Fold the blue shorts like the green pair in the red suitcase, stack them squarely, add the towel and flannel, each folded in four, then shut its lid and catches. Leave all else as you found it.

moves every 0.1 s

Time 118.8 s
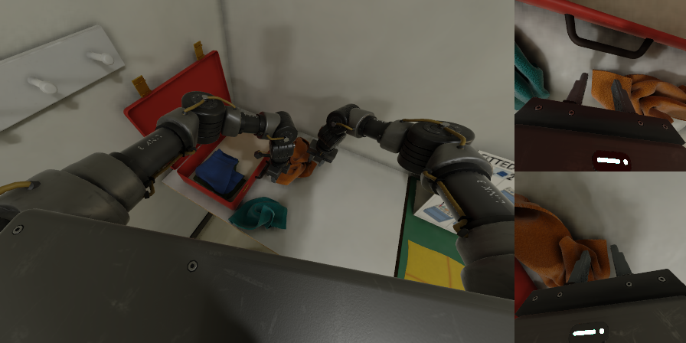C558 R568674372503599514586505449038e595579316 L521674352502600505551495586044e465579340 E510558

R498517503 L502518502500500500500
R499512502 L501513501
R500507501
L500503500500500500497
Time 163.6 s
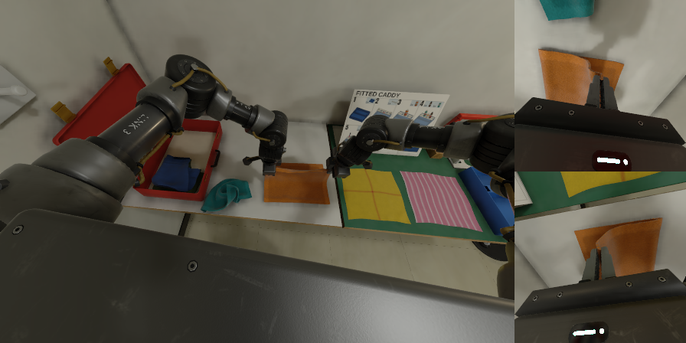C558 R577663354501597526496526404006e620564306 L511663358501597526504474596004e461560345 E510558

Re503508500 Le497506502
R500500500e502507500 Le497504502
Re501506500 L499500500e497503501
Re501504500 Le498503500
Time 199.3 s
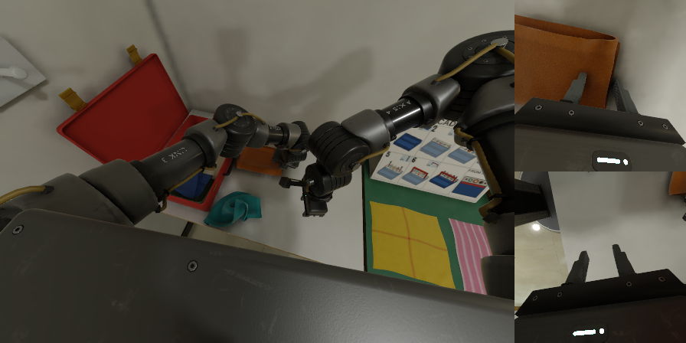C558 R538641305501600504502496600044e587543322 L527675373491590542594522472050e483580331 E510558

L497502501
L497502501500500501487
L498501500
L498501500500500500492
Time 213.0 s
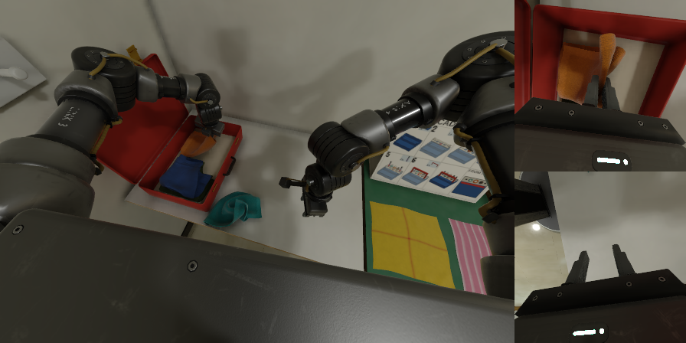C558 R538641305501600504502496600044e587543322 L446655400479591536591532473009e418558347 E510558

L517519495496499494500
L515516496497500495500
L510511497498500496500
L506505498
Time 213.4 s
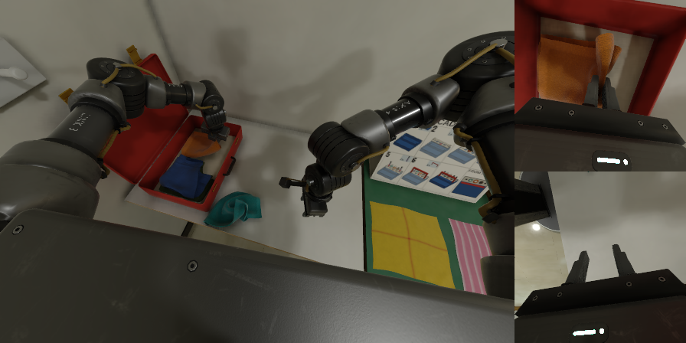C558 R538641305501600504502496600044e587543322 L451661398484593532593526472009e420563347 E510558

hold
L500500499500500499500
hold
hold
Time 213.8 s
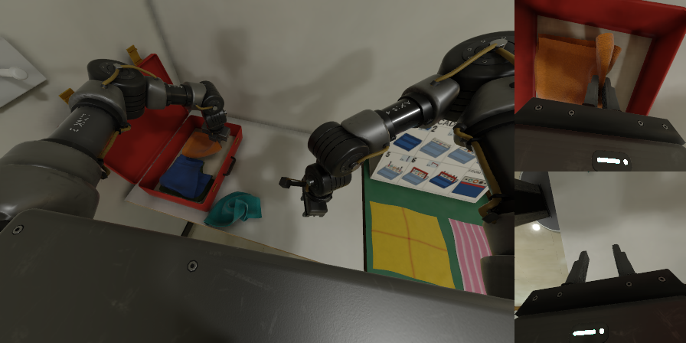C558 R538641305501600504502496600044e587543322 L452662398485594532593524472009e420563347 E510558

hold
L503503499499500498500
L506507499498500496500
L508511498497500494500
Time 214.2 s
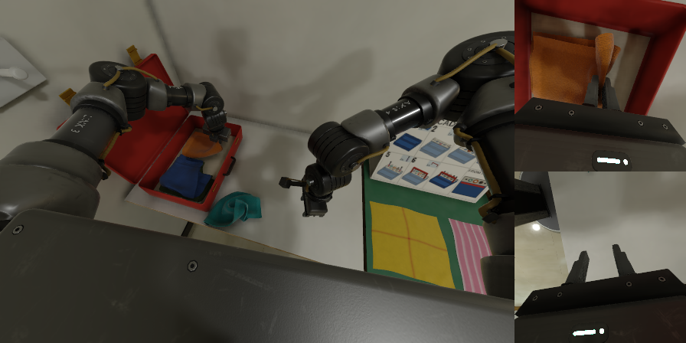C558 R538641305501600504502496600044e587543322 L453664398488595530594521472009e420564347 E510558

L510513498497500493500
L510514498497500493500
L509514497498500493500
L507511498498500494500
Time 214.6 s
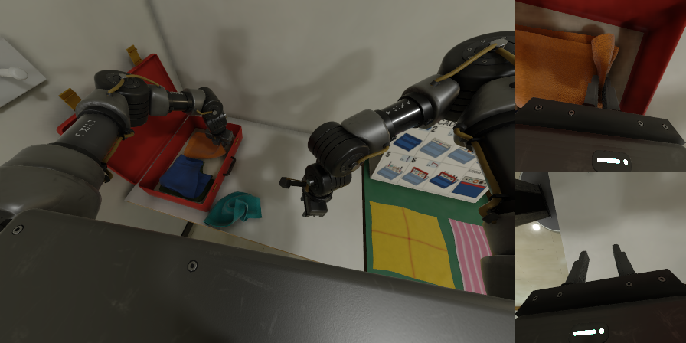C558 R538641305501600504502496600044e587543322 L457669397495596527595513472009e420569346 E510558

L504508498499500495500
L502505499
L501502499
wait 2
L500500500499500500510
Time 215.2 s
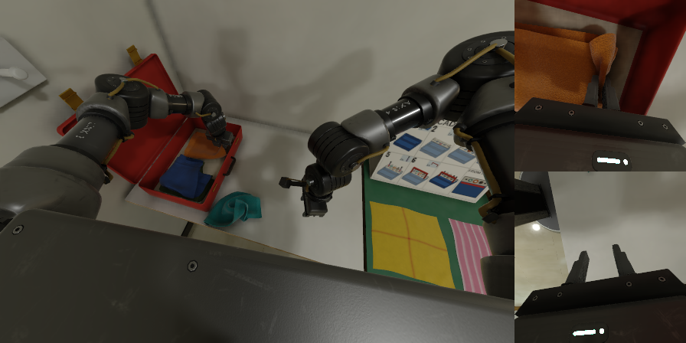C558 R538641305501600504502496600044e587543322 L458671396499597526595509471009e419570346 E510558

hold
L500500500500500499509
L500500500
L500500500500500500508
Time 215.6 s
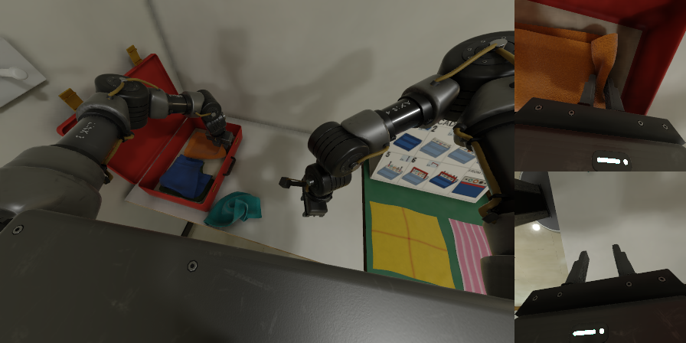C558 R538641305501600504502496600044e587543322 L458671396499597526595509471018e419570346 E510558

hold
hold
hold
hold
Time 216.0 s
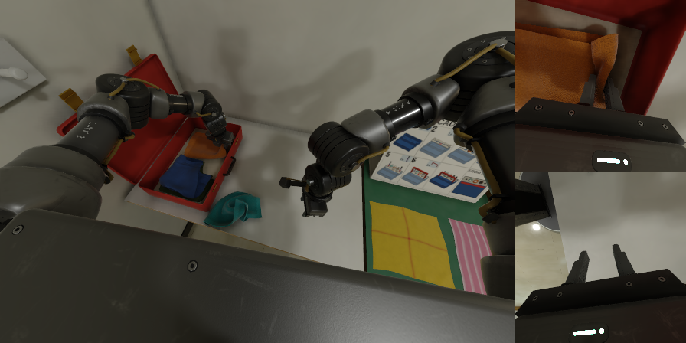C558 R538641305501600504502496600044e587543322 L458671396499597526595509471018e419570346 E510558

hold
hold
hold
L501496499
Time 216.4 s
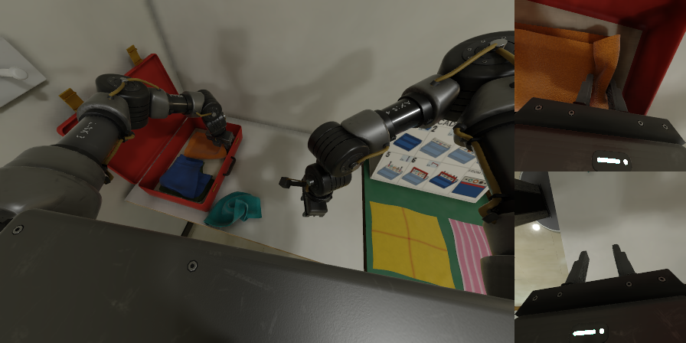C558 R538641305501600504502496600044e587543322 L458671396499597525595509471026e419570346 E510558

L502491499500500499500
L502484499
L502477499500500499500
L503473499499500499500
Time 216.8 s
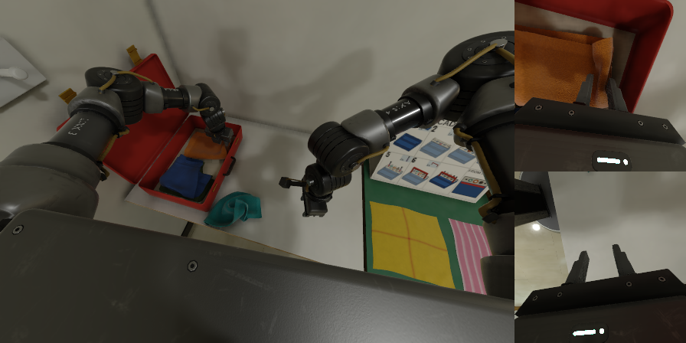C558 R538641305501600504502496600044e587543322 L459664396500597526596508471026e417567346 E510558

L502472500e495479501
L502473499500500500500e498478502
L501473499501500501500e497479501
L502473498500500502500e500481501
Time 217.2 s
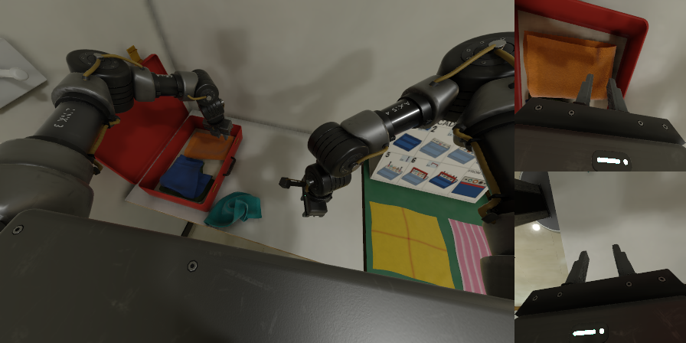C558 R538641305501600504502496600044e587543322 L459653396500597526596508471026e416558346 E510558

L502472497500500502500e500483501
L502475496500500502500
L501481497
L501489498
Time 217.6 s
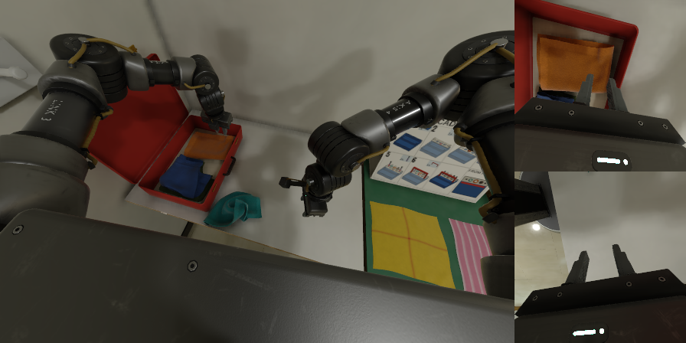C558 R538641305501600504502496600044e587543322 L460644395498597526595510472026e415552347 E510558

hold
L500499500
hold
hold
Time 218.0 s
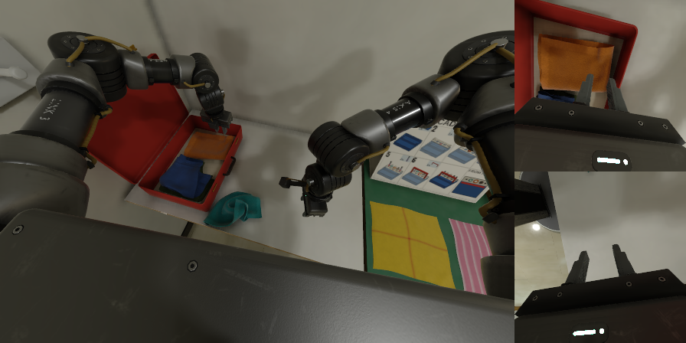C558 R538641305501600504502496600044e587543322 L460643394497597526595510472026e415551346 E510558

R499502500 L503499494500496499504
R498503499500500501500 L506498488499492497510
R497505499500499502500 L508497482497489496500
R497506499501499503500 L509496478496486495506
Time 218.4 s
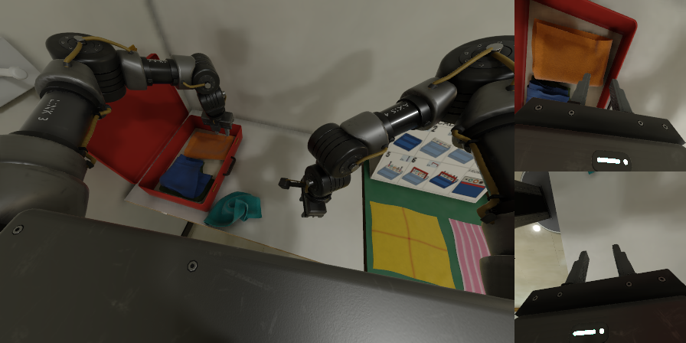C558 R537642305499600504502496600044e587545322 L463642389499597523598506483042e415551346 E510558

R497507499501498503500 L511495475496484494500
R497506499501498503500 L510496474496483493507
R497506499500499503500 L509497475496484493500
R496506499501499503500 L508499475496484494500
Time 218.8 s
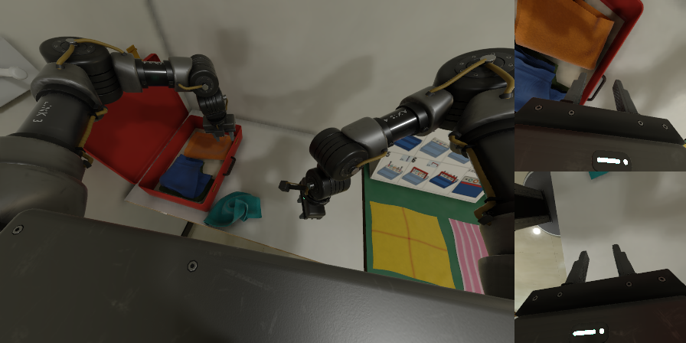C558 R536645305495600505500495600044e590548321 L466641379503598518600496506049e412552346 E510558

R496506500 L507499476497484495500
R497506500500499502500 L506500476497483496500e498497500
R497505500500499502500 L505500475497483497500
R498504499500499502500e502504500 L504500475497483498500e504492501
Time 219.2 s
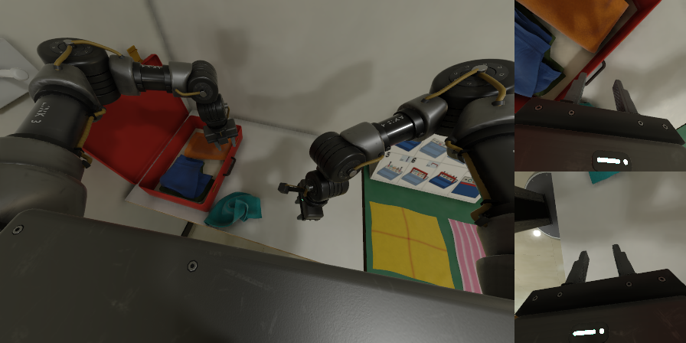C558 R534647304492600505499495600044e591552321 L469641369504599515595491529049e411553345 E510558

R498504499e502506500 L503500475497482499500e505491501
R497504500500499501500e502506500 L502500476497482499500e506489501
R497504500500499502500e503507499 L502500476497483499500e504495502
R497505499e502506500 L502502475496483499500e503499501
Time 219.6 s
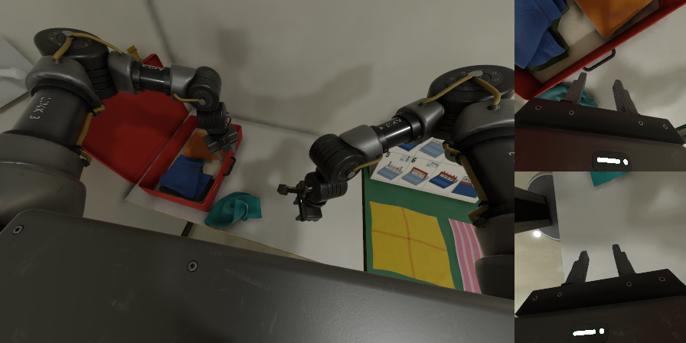C558 R533649304490599505497495600044e591554321 L469641359502599512585492552049e412549346 E510558

R497504500499499502500e502505499 L503501474496482498500e504497502
R497504500 L502501474497482498500e506491501
R497505500500499501500 L502502474497483499500
R497505499500499501500 L503501474497483499500
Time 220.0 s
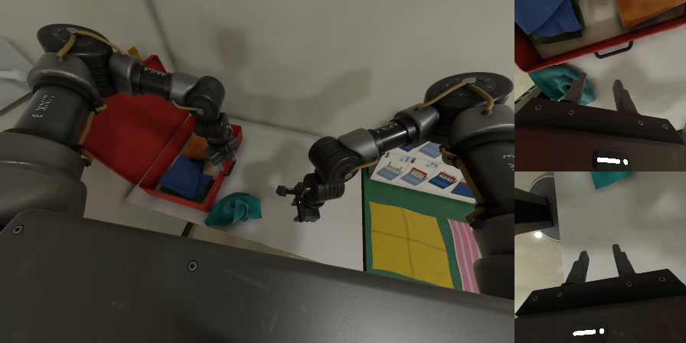C558 R532652304488599504496495600044e592557321 L470643349502600509569493572049e414548346 E510558

R496506500500499502500 L504502473496483498500
R496506500500500503500 L504503472496483497500
R495507500500499503500 L505505471495483497500
R494507499499499503500 L506506470495483497500
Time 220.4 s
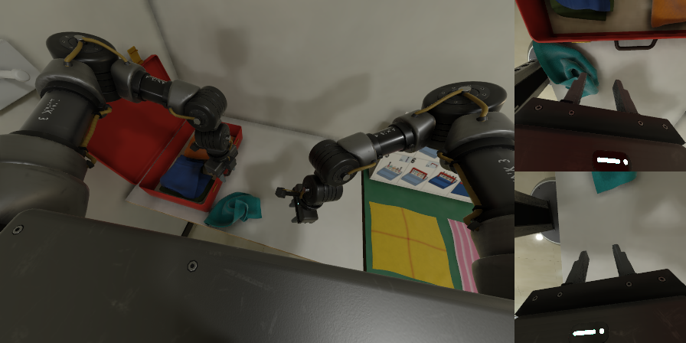C558 R530655304485599504495496600044e594560320 L472644337504600504550495587049e415551346 E510558

R493508500499499504500 L507508470495483497500
R493509499499499504500 L507510470495484497500
R495507500 L506508476495487497500e504509500
R496504500500500502500 L504505483496491498500
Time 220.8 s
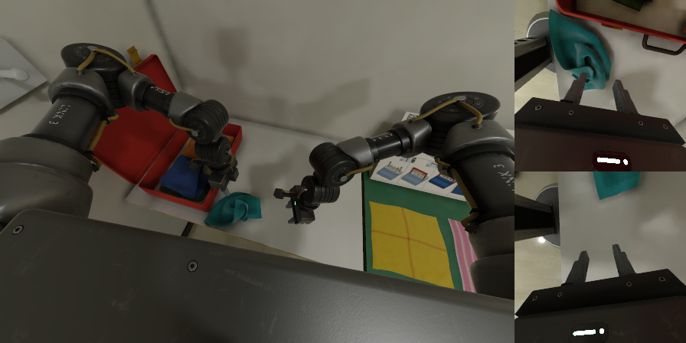C558 R528657304481598502494497600044e595564319 L474647326508600498531499595049e416555347 E510558

R497502500 L501502491498495499500
hold
hold
hold
L503505498500500500496
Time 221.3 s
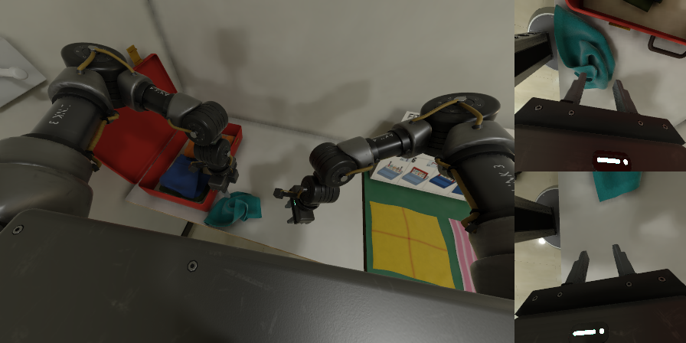C558 R527657304480598502494496600044e595565319 L475647325508600497528500596049e417556347 E510558

L506510496500500499485
L508516494
L509521493500500499494
L509523493
